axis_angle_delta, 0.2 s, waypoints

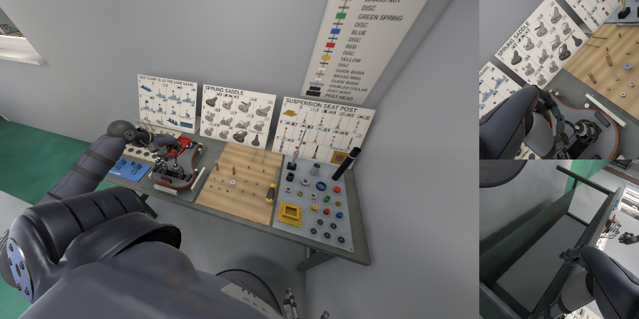R 229 -164 702, 95 -2 -30, -5 98 -22, 96, tips 15 -12 123, 21 106 124, 4 106 125, -13 107 122, -28 104 102. L 359 517 950, 0 0 -100, -100 2 0, 4, tips 18 -33 106, 18 -60 108, 7 -44 64, -10 -42 57, -21 -41 53. Head 32 49. Camera 116 41 1448, 56 35 -75, 52 -85 0

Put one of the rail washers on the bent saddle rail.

right position: 0.0 0.0 0.0; thumb: 0.0 0.0 0.0; ring: 0.0 0.0 0.0
left position: -2.0 4.0 -0.3; rotation: 0.01 0.01 1.00 14.8; gripper: 0.1; thumb: 0.0 -0.3 -0.2; index: 0.1 0.4 -0.2; middle: 0.0 0.0 0.0; ring: 0.0 0.1 0.1; little: 0.0 0.0 0.1
